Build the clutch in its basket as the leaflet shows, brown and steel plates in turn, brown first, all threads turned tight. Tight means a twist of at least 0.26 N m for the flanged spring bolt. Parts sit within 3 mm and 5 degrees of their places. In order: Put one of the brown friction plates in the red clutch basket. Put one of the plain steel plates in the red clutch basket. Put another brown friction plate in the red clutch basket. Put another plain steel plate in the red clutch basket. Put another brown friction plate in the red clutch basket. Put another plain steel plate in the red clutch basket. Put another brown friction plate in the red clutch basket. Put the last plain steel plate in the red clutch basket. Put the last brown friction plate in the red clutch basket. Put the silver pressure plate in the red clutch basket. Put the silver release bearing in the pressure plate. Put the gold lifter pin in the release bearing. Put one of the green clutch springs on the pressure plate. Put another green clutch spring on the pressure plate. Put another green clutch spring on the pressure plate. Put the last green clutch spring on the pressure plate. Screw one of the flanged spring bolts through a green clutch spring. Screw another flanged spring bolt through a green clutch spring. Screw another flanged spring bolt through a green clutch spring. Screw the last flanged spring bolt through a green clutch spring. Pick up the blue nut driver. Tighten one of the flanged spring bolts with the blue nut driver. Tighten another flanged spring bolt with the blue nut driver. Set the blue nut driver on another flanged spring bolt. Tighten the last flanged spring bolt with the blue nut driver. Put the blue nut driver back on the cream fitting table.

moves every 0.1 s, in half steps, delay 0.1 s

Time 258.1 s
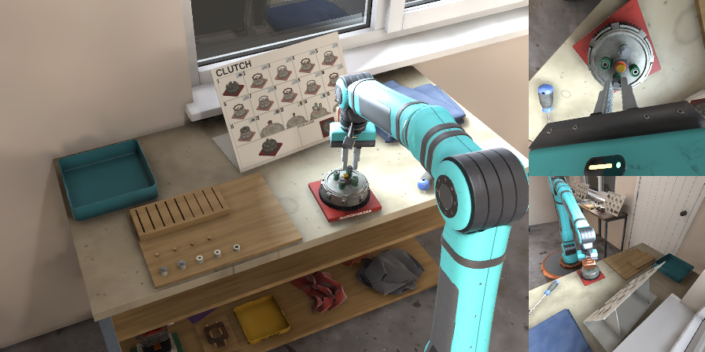C541 R550757550500600500402500480016

R500496498500358500500
R501498498500358500500
R500498497500358500500
R500498497500358500500
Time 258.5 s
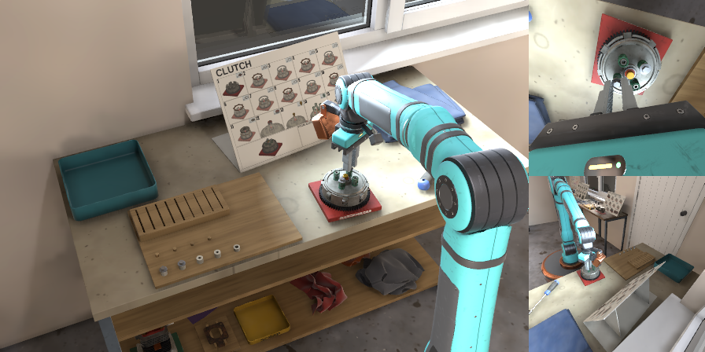C541 R550757551500600500440500420016

R501496497500358500500
R501498497500358500500
R500498498500358500500
R500498498500358500500
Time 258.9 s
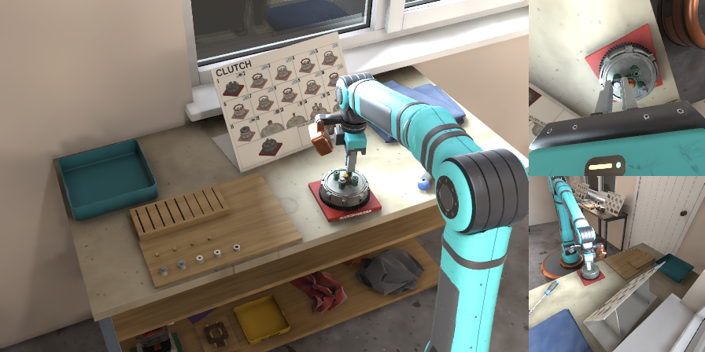C541 R550757550500600501529501404016

R499496498500358500500
R499496497498388499500
R500496497498432499484
R500498497500500500500
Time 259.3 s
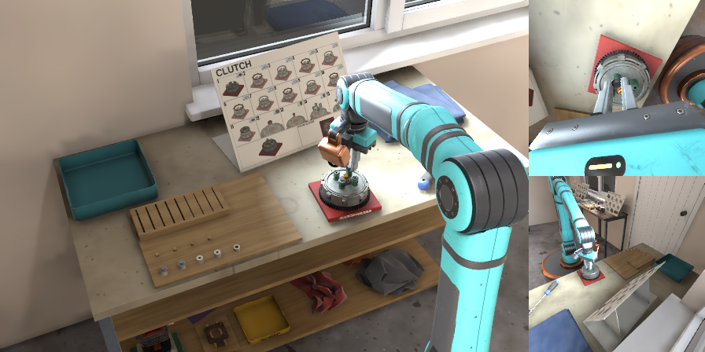C541 R550757550500600500581500441014

R501498497500566500500
R501498497500614500500
R500498497500636500500
R500498497500642500500
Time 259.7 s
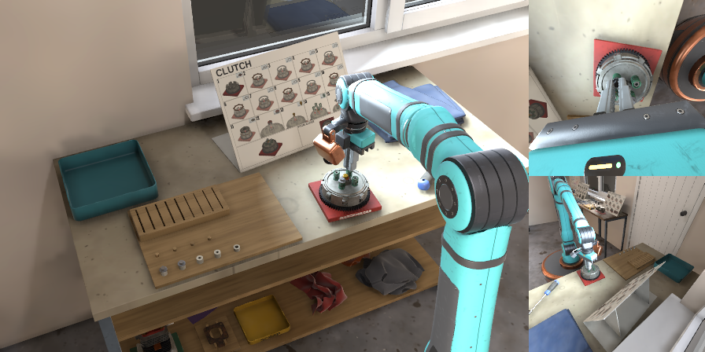C541 R550757550500600500555500416009

R501498498500642500500
R501498498500642500500
R500498498500642500500
R500498498502642500500
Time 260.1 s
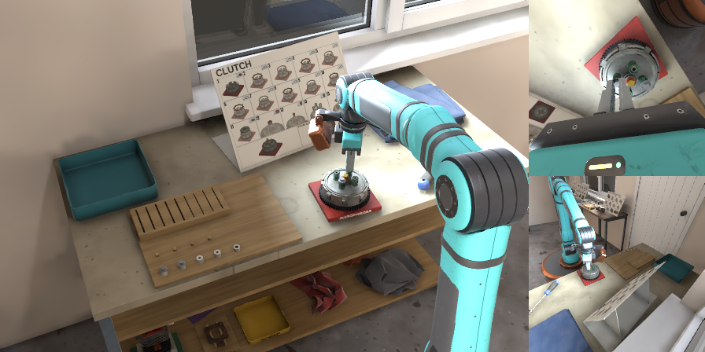C541 R550757550500600500475500403009

R501498497502642499500
R501498497502642499500
R500498497500642500500
R499498497500642500500
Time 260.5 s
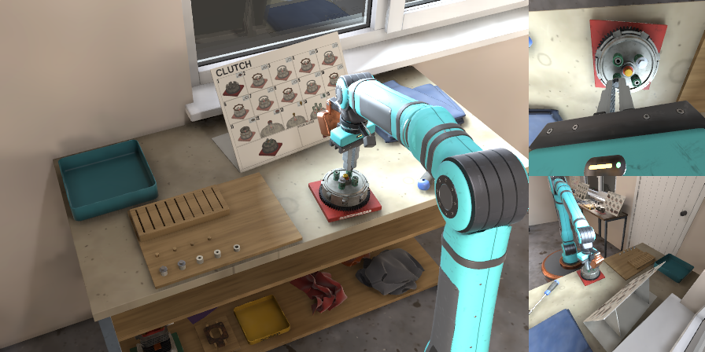C541 R550757550500600500412500453009

R499498497500642500500
R501498496500642500500
R500498496500642500500
R500500498500642500500
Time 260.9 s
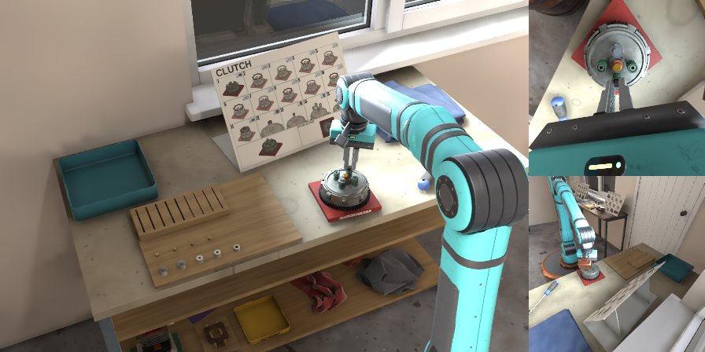C541 R550757550500600500410499543009

R501500497500642500500
R500500497500642500500
R500500497500642500500
R499500497498642499500
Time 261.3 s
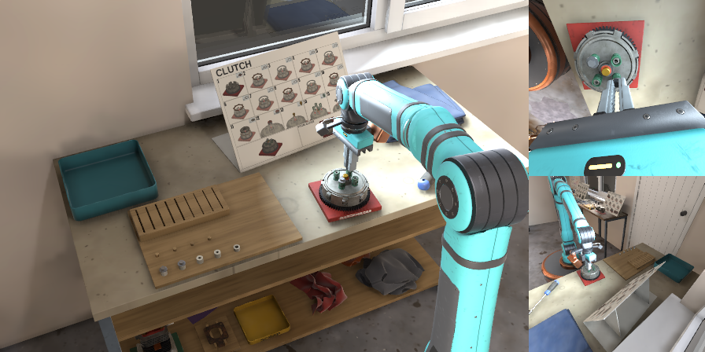C541 R550757550500600501471499596009

R499500498498642499500
R500500498498642500500
R500500498500642500500
R499500498501642502500
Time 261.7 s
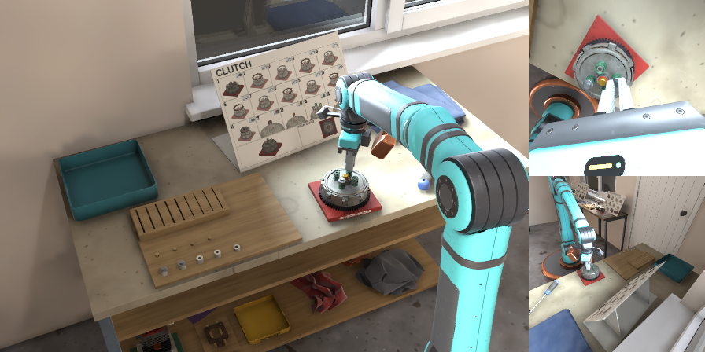C541 R550757550500600500542500591009

R499500498501620502500
R500500497500578500500
hold
hold
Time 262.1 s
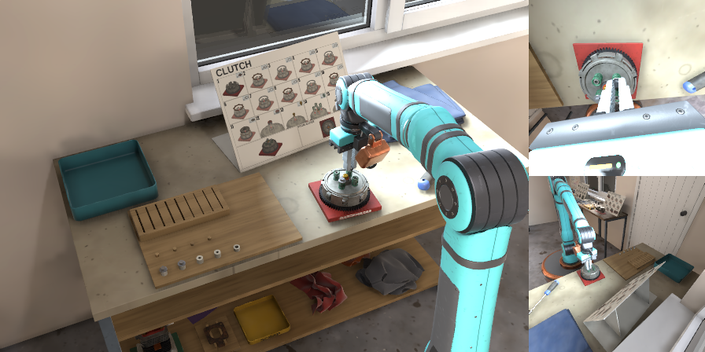C541 R550757550500600500588500547009

hold
hold
R499500497500454500510
R499500497500410500507
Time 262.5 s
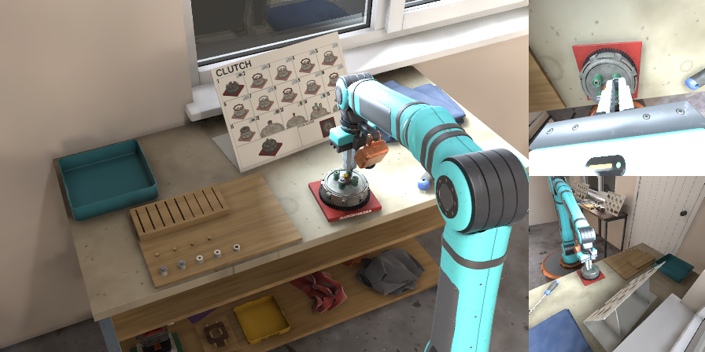C541 R550757550500600500587500550018

R499498497500374500500
R500496497500364500500
R500496497500362500500
R501496497500362500500
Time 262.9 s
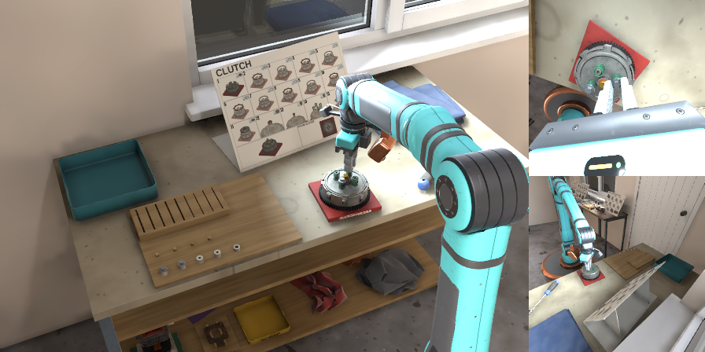C541 R550758550500600500538500592016

R499496498500362500500
R500496498502362500500
R500498498502362500500
R501498498502362501500
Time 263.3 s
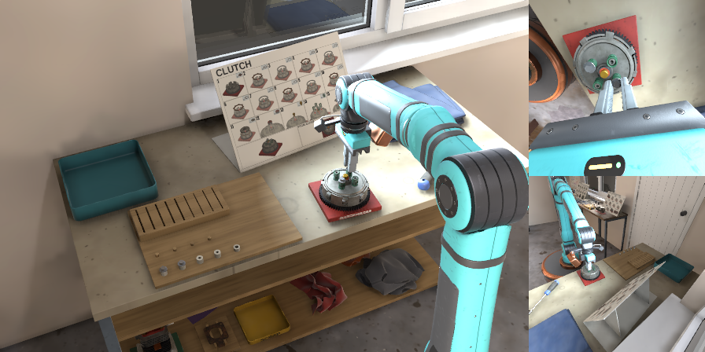C541 R550757550500600500460500592016

R499498497500364500500
R500498497500364500500
R500496497500362500500
R501496497500362500500
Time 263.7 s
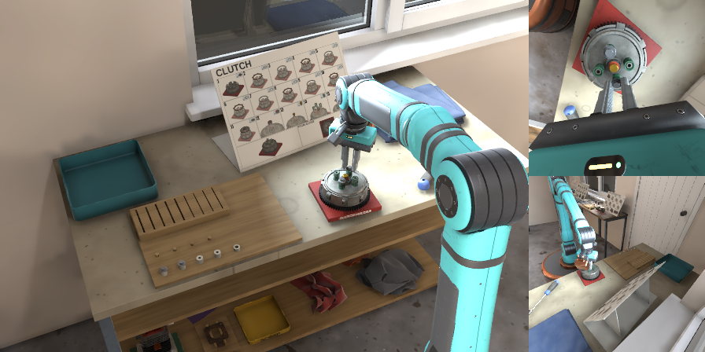C541 R550758550500600500406500535016

R499496498502362499500
R500498498502362500500
R500498498500362500500
R501498498500362500500
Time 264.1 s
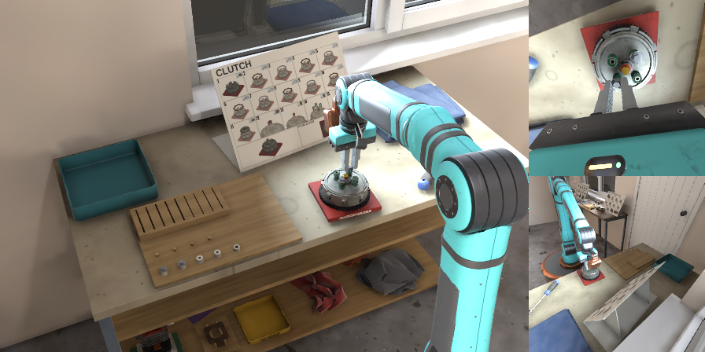C541 R550757550500600500415501447016

R499498497500364500500
R500496497500364500500
R500496497500362500500
R501496497500362500500
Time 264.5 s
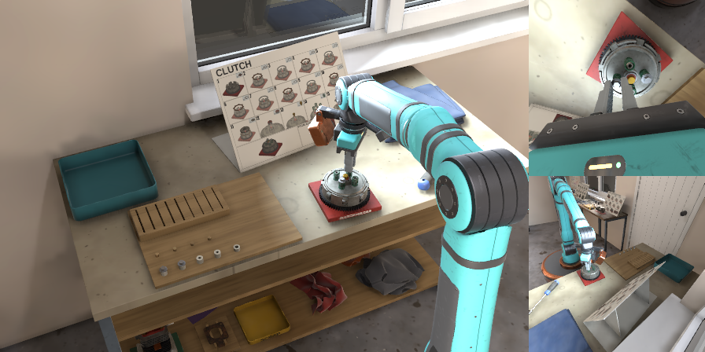C541 R550757550500600500469501405016

R500498498500362500500
R500498498500362500500
R500498498500362500500
R501498498500370500500
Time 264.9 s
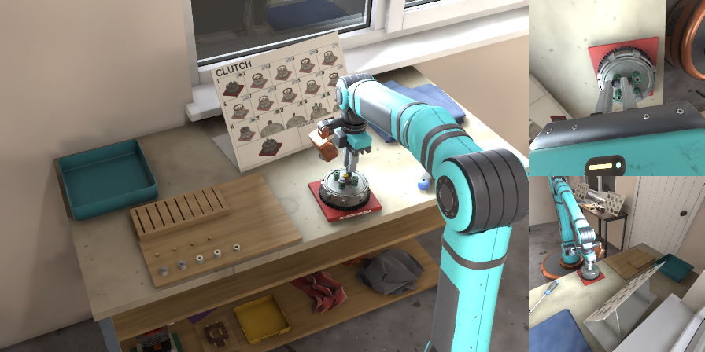C541 R550757550500600501547501412016

R499496497498408499500
R500496497499458499484
R499498498500530500500
R501498497500588500500
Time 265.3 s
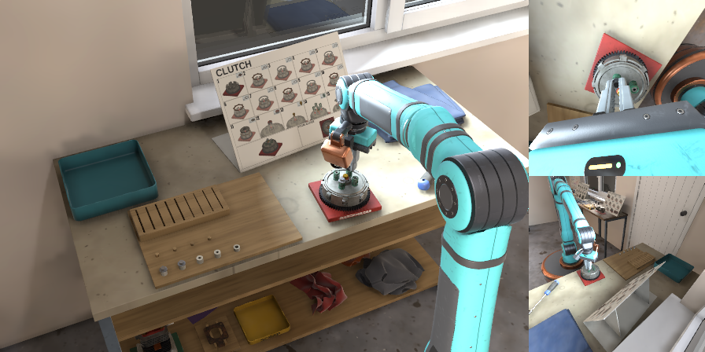C541 R550757550500600500583500444009

R500498497500626500500
R500498497500640500500
R499498497500642500500
R499498497500642500500
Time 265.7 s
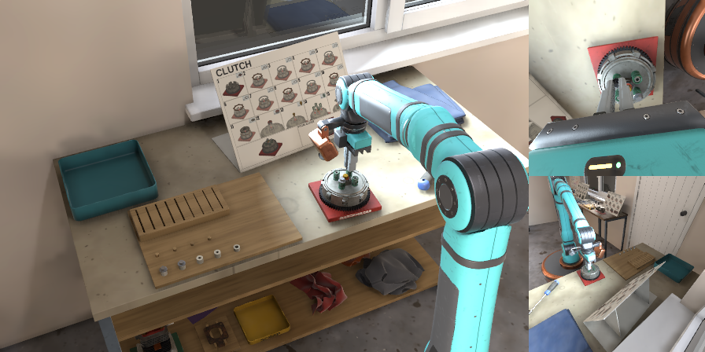C541 R550757550500600500518500402009

R500498498500642500500
R500498498500644500500
R500498498502644500500
R501498497502644499500
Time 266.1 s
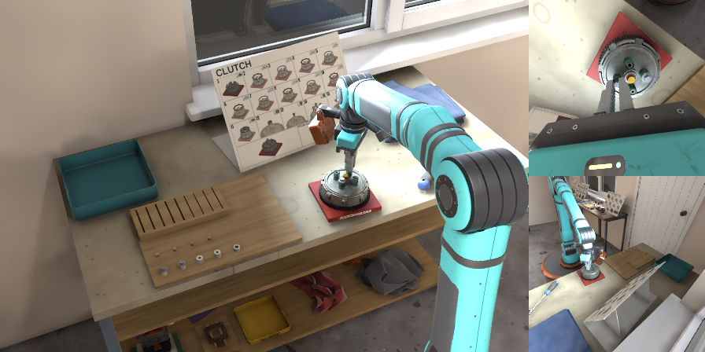C541 R550757550500600499447499415009

R500498497502642499500
R500498497500642500500
R499498497500642500500
R501498498500644500500
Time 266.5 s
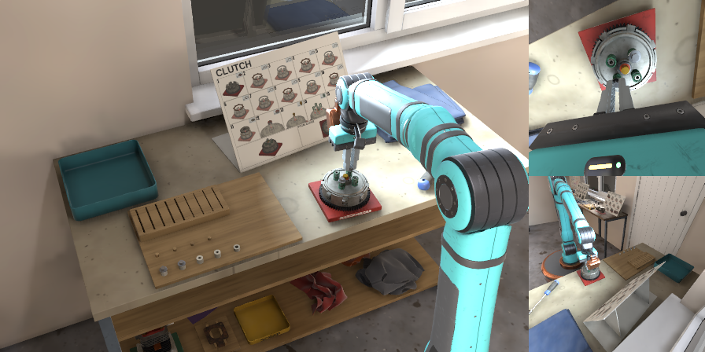C541 R550757550500600500402500482009

R500498498500644500500
R500498498500644500500
R499498498500642500500
R501498497500642500500
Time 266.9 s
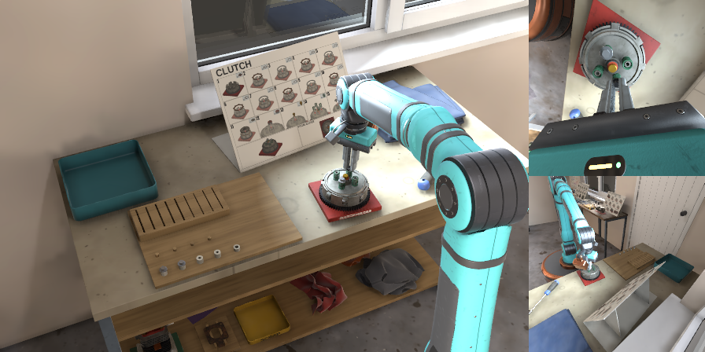C541 R550758550499600500428499569009

R500498497500642500500
R499498497498642499500
R499498497498632499500
R500498498498620500500
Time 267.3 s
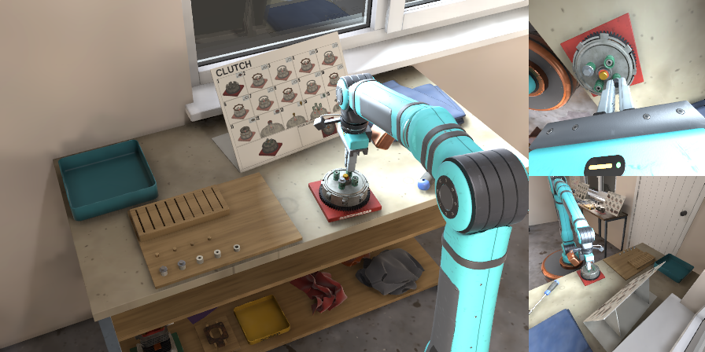C541 R550758550500600500492500600009

R500498498500604500500
R500498498500594500500
R499498498500586500500
R501498497500582500500
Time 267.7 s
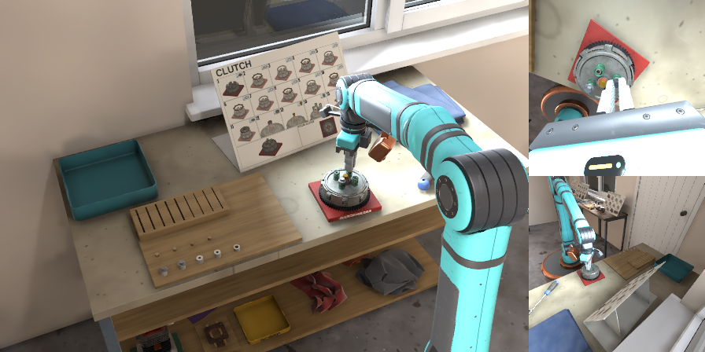C541 R550758550500600500556500583009

R501498497500566500500
R500498497500548500500
R500498497500534500500
R500498497500496500500
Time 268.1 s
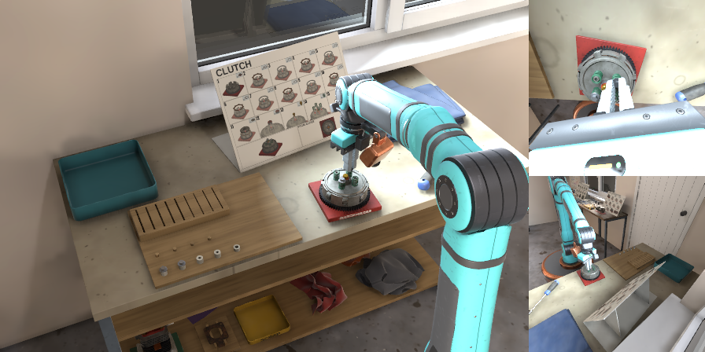C541 R550758550500600500578500563009

hold
hold
hold
hold
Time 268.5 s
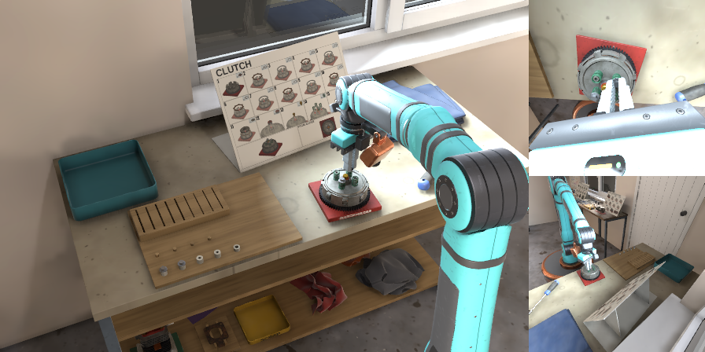C541 R550758550500600500576500565009

R500498497500500500510
R500498497500500500507
R500496497
R500488497
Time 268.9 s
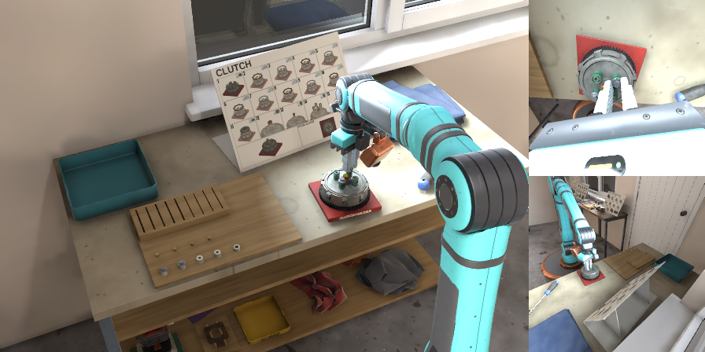C541 R550758550500600500576500565016

R497480495500496500500
R479474482500482500500
R458470463500464500500
R422474437501438501500
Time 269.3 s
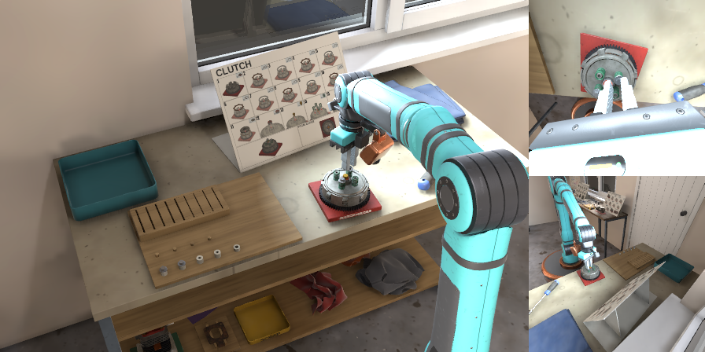C541 R548755549500600500572500569016

R395482415500414500506
R372494400500396500500
R362502397500388500500
R356510398500386500500
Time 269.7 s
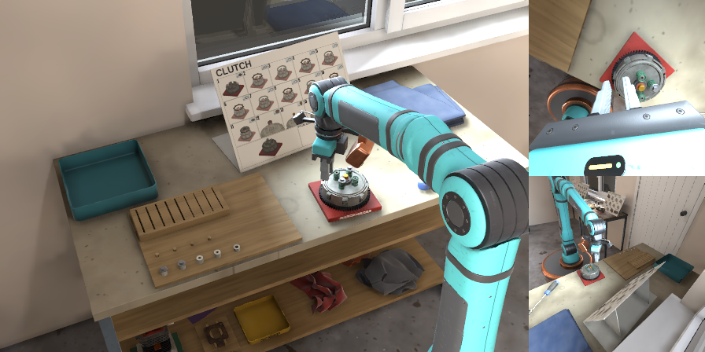C541 R530753536501600500531500595022

R352514401500384500500
R350518405500384502500
R349520407500384502500
R348522407499384502500
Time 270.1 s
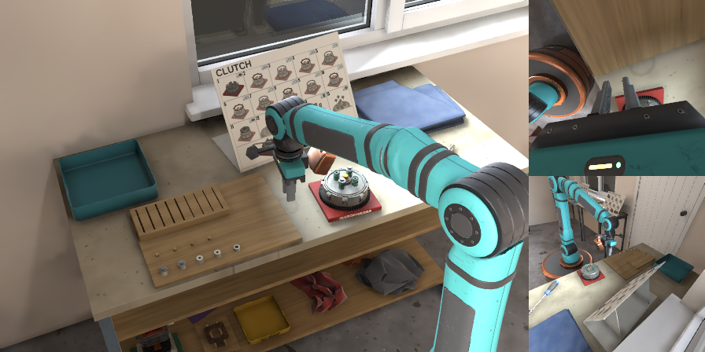C541 R506755520501600501465500594022

R347522407499384502500
R347522409499384502500
R347520410499384501500
R346522408498384501500
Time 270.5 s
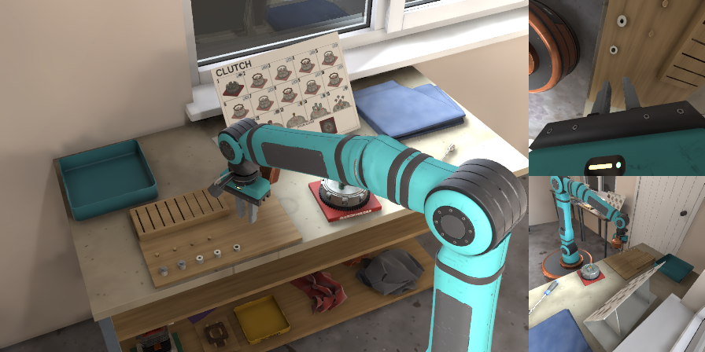C541 R477760502501600501410500543022

R348522409498386501500
R357524414498392501500
R373526423498404502500
R405524443498428502500
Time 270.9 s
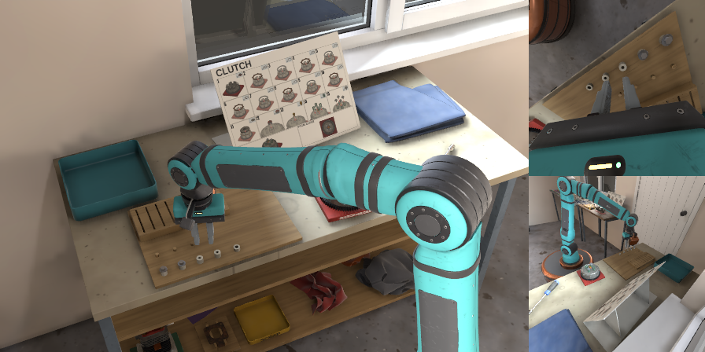C541 R455763489501600501401501488022

R438522462500452502500
R468514482499476502500
hold
hold
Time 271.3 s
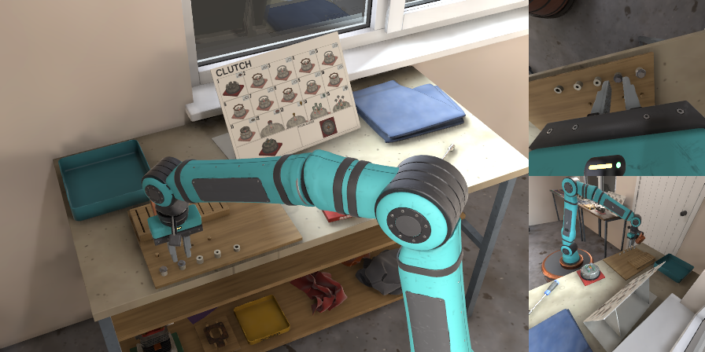C541 R444767483501600501408501461022

R500498500499500502500
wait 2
R502504501
R501510503
R501520503
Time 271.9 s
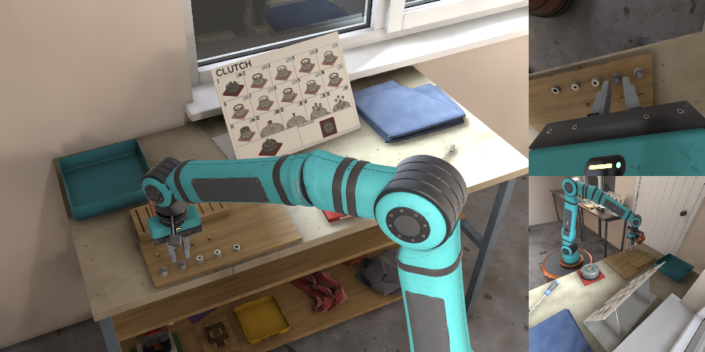C541 R444768483500600500408500460022

R501524503
R501522503
R501516503
R502508501
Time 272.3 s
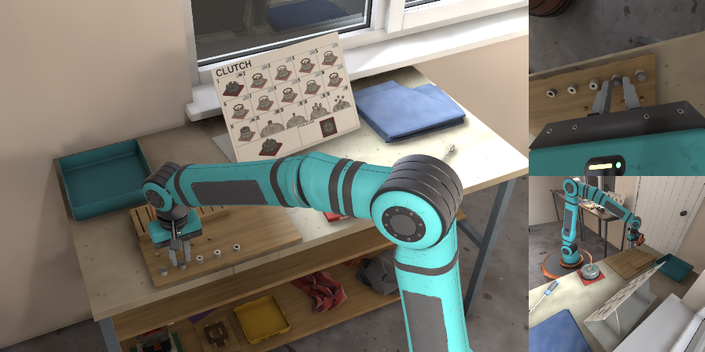C541 R444771484500600500408500460022

hold
hold
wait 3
R504496502
hold
